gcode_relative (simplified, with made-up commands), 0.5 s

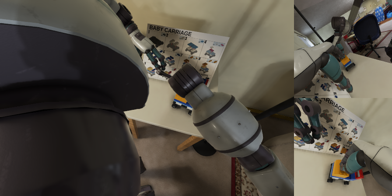R 430 314 887, 1 2 -100, 89 46 2, 0, tips 19 48 153, 27 60 154, 9 56 79. L 316 473 941, 18 -36 -92, -41 82 -40, 119, tips 21 14 152, 30 -130 153, 6 -130 155. Base. Head 67 62. Camera 128 58 1445, 18 44 -88, 92 -38 0

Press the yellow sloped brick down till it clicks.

T1 G91 G1 X-0.1 Y-0.3 Z14.7 A0.0 B0.0 C0.0 S0.4
